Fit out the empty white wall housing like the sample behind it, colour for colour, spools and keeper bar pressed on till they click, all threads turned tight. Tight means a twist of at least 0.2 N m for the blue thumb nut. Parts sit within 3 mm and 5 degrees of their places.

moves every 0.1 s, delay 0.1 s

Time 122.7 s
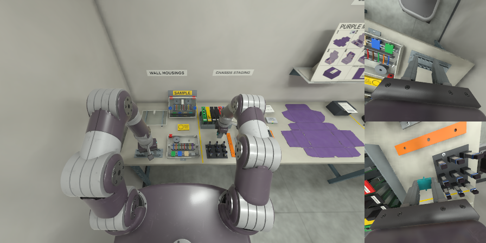C551 R560694374500600501490501401032e556582331 L455686336500600500402500479037e454563313 E500552

R454493470499497501500
R453499469499496501500
R453505469499496501500
R454510469499497501500
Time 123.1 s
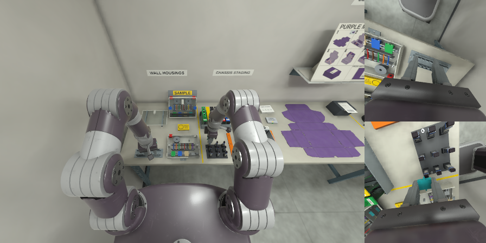C551 R541690361500600501495501400032e544574325 L455686336500600500402500479037e454563313 E500552

R454513469500497501500
R457516471500497501500
R470523478
R483527487499499502500
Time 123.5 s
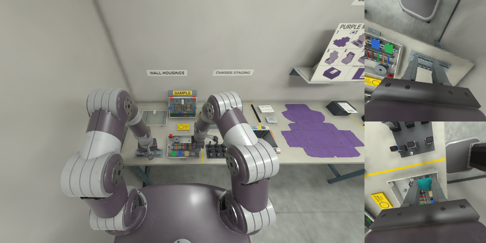C551 R522696349501600500500500400032e531575322 L456686336500600500402500479037e455563313 E500552

R493518495500499502500
R499506497
R500500498
hold
